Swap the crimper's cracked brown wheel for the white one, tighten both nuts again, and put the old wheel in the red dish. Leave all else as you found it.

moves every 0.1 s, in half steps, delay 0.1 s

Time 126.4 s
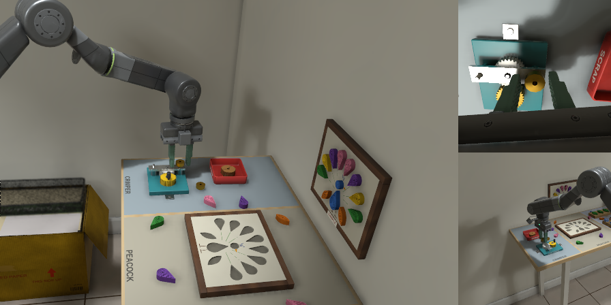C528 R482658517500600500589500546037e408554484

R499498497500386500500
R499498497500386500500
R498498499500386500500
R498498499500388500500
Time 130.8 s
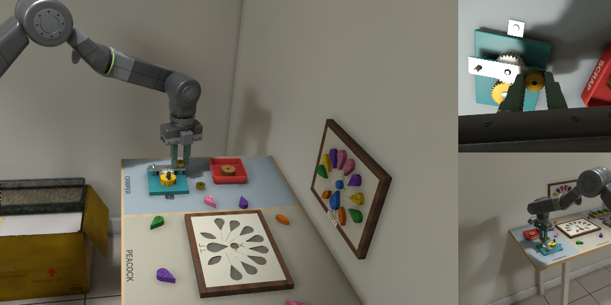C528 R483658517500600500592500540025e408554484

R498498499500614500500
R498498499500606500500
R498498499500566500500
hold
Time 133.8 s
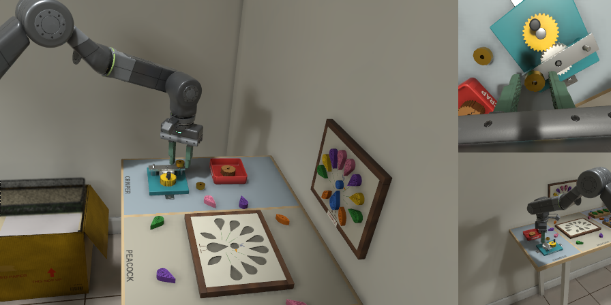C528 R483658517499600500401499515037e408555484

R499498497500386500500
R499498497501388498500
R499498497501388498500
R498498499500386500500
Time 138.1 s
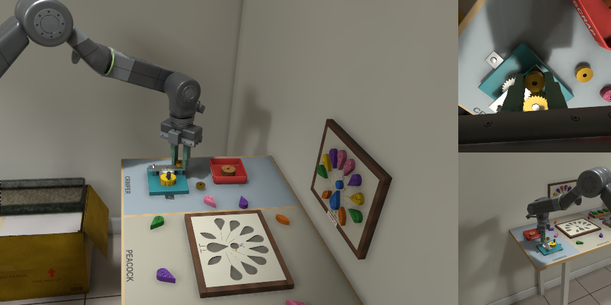C528 R483658517501600500591499458025e408554484

hold
R499498497500490500500
R499498497500450500500
R499498497500410500500
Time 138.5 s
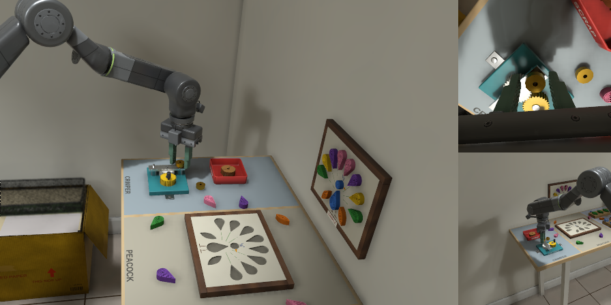C528 R483658517501600500592499461037e408554484

R499498497500390500500
R499498497500386500500
R497498497500386500500
R496498499500388500500
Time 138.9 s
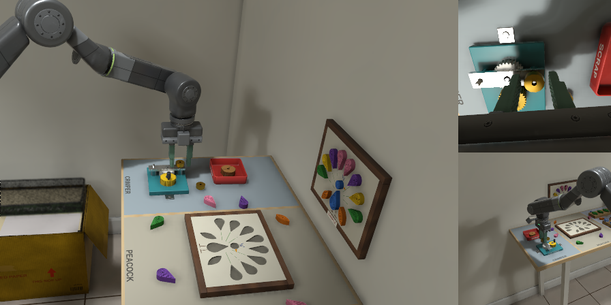C528 R483658517500600500593500536037e408554484

R498496499500388500500
R498498499500386500500
R499498497500386500500
R499498497500386500500
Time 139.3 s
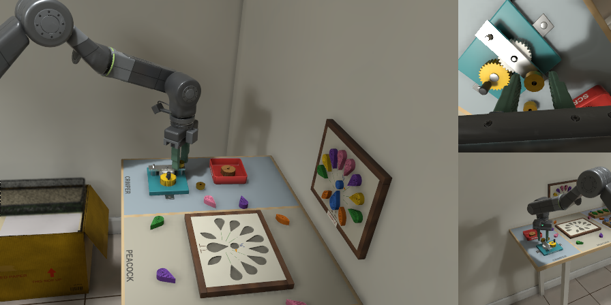C528 R483658517500600500532500595037e408554484

R499498497500386500500
R498498499500388500500
R498498499500388500500
R498498499500386500500
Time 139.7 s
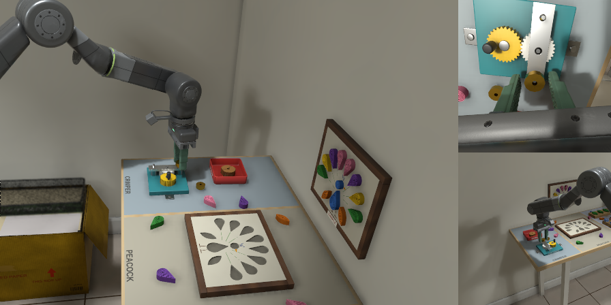C528 R483658517500600500448500586037e408555484

R499498497500386500500
R499498497500386500500
R499498497500386500500
R496498499501388498500
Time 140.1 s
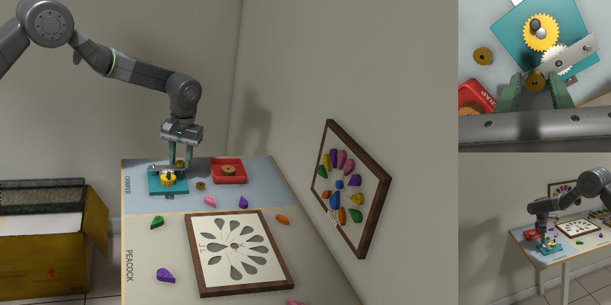C528 R483658517499600500401499515037e408555484

R496498499501388498500
R498498499500386500500
R501498498500386500500
R499498497500386500500
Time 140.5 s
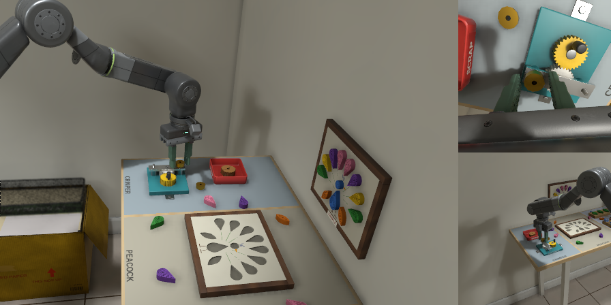C528 R482658517500600500425500434037e408555484

R499496497500386500500
R498498499500396500476
R498498499500436500500
R498498499500478500500
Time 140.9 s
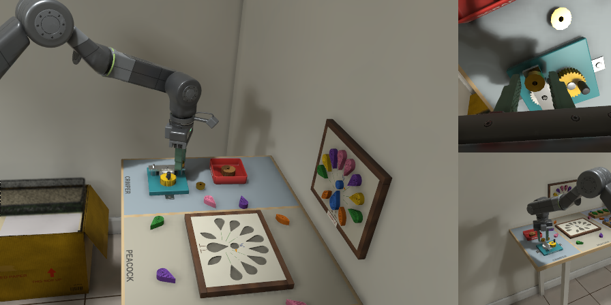C528 R483658517500600499499499400037e408555484

hold
hold
hold
R498498499503508499500
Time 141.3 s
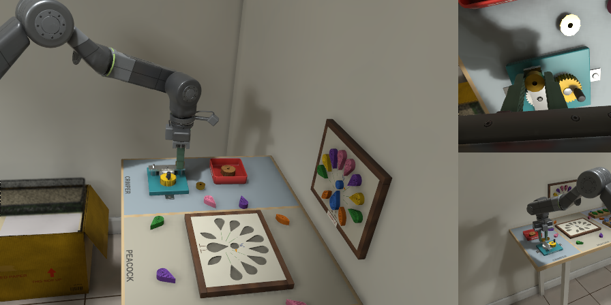C528 R483658517500600499509499400025e408555484

R498498499503546499500
R498498499500588500500
R498498499500606500500
R498498499500610500500
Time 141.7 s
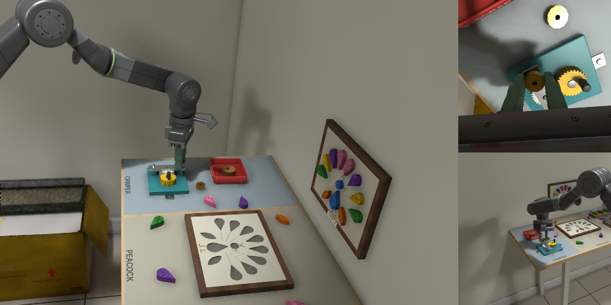C528 R483658517500600499475499403025e408555484

R498498499500610500500
R498498499500610500500
R498498499500610500500
R498498499500610500500
